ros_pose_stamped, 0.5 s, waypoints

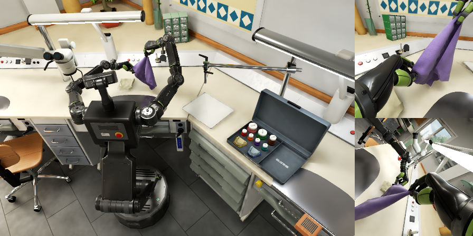R 585 -134 328, 29 36 -89, -8 93 35, 0, tips 17 55 118, 25 57 126, 5 44 119, -10 43 56, -22 42 51. L 595 10 173, -12 -68 -72, -91 36 -20, 0, tips 19 -53 120, 30 -54 126, 5 -41 119, -10 -43 56, -22 -42 51. Base. Camera -938 -536 1235, 69 10 -71, 8 -99 -6
right_pose: {position: {x: 0.5855, y: -0.1337, z: 0.3278}, orientation: {x: -0.011, y: 0.971, z: 0.183, w: 0.154}}
right_gripper: {position: 0.0000}
right_thumb: {thumb_x: 0.0169, thumb_y: 0.0552, thumb_z: 0.1182}
right_index: {index_x: 0.0252, index_y: 0.0570, index_z: 0.1257}
right_middle: {middle_x: 0.0048, middle_y: 0.0441, middle_z: 0.1194}
right_ring: {ring_x: -0.0104, ring_y: 0.0431, ring_z: 0.0561}
right_little: {little_x: -0.0219, little_y: 0.0417, little_z: 0.0510}
left_pose: {position: {x: 0.5950, y: 0.0098, z: 0.1726}, orientation: {x: 0.491, y: -0.787, z: 0.279, w: 0.248}}
left_gripper: {position: 0.0000}
left_thumb: {thumb_x: 0.0190, thumb_y: -0.0533, thumb_z: 0.1195}
left_index: {index_x: 0.0301, index_y: -0.0544, index_z: 0.1256}
left_middle: {middle_x: 0.0049, middle_y: -0.0412, middle_z: 0.1189}
left_ring: {ring_x: -0.0101, ring_y: -0.0434, ring_z: 0.0556}
left_little: {little_x: -0.0219, little_y: -0.0422, little_z: 0.0510}
base: {forward: 0.0000, left: 0.0000, turn_left: 0.000}

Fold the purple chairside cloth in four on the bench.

right_pose: {position: {x: 0.6229, y: -0.1665, z: 0.3077}, orientation: {x: 0.032, y: 0.969, z: 0.141, w: 0.203}}
right_thumb: {thumb_x: 0.0198, thumb_y: 0.0730, thumb_z: 0.1065}
right_index: {index_x: 0.0205, index_y: 0.0393, index_z: 0.1176}
right_middle: {middle_x: 0.0050, middle_y: 0.0390, middle_z: 0.1167}
right_ring: {ring_x: -0.0105, ring_y: 0.0434, ring_z: 0.0559}
right_little: {little_x: -0.0211, little_y: 0.0408, little_z: 0.0518}
left_pose: {position: {x: 0.6318, y: 0.0166, z: 0.1982}, orientation: {x: 0.553, y: -0.764, z: 0.289, w: 0.163}}
left_thumb: {thumb_x: 0.0201, thumb_y: -0.0733, thumb_z: 0.1071}
left_index: {index_x: 0.0196, index_y: -0.0366, index_z: 0.1168}
left_middle: {middle_x: 0.0049, middle_y: -0.0385, middle_z: 0.1168}
left_ring: {ring_x: -0.0100, ring_y: -0.0430, ring_z: 0.0556}
left_little: {little_x: -0.0212, little_y: -0.0414, little_z: 0.0517}
base: {forward: -0.0002, left: 0.0000, turn_left: 0.000}
